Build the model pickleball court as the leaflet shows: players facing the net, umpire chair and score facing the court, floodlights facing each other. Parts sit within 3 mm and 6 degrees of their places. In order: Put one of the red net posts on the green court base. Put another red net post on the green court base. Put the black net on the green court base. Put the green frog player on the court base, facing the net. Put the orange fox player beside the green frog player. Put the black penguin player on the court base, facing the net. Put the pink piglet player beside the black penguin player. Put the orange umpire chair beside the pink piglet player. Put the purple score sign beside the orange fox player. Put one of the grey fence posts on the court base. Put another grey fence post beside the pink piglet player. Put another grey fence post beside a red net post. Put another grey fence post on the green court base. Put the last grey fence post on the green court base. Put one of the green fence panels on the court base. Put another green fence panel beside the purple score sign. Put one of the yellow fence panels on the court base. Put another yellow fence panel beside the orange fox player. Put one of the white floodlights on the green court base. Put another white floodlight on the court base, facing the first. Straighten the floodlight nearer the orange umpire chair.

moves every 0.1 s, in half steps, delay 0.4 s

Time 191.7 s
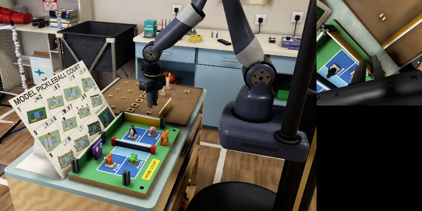C526 R498638531500600500571500570018e552514522

R523508540500558500500
R522510538500556500500
R522516538500558500500
R520522535500556500500
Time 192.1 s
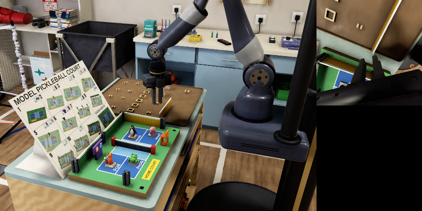C526 R503639540500600500594500533018e554514526

R515528526503542500500
R512532519503528500500
R507520509500512500500
R502506503
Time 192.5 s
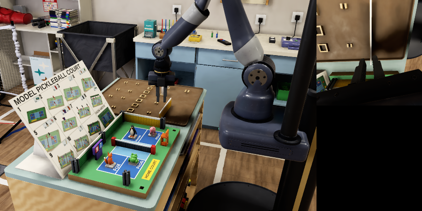C526 R508641548500600499599500490018e555514531

hold
hold
hold
hold
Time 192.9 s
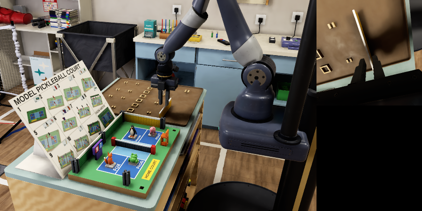C526 R510647553500600500595500467018e552517535

R503514500
R501528502
R501534502
R500530500
R502522499
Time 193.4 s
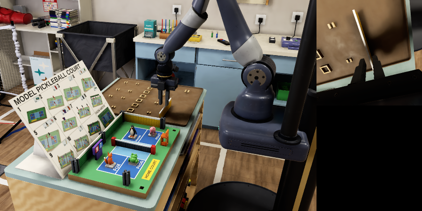C526 R510647553500600500595500468018e552517535

R502510499
R503504500
hold
hold
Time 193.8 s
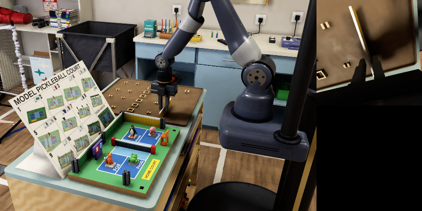C526 R510654553500600500595499468018e547521537

R500498500500500500482
hold
hold
hold
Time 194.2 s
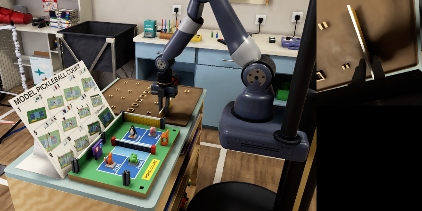C526 R510655553500600500595500468018e546522538

hold
hold
R501474502
R500446497500498500500
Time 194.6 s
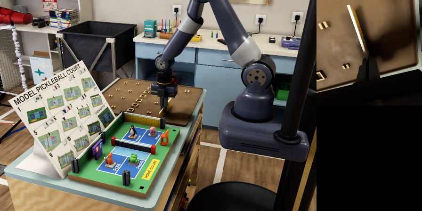C526 R510655553501600500595499468003e546522537

R497426482500490500500
R489418466500480500500
R479430443500472500500
R470446422500466500500
R467466412500466500500
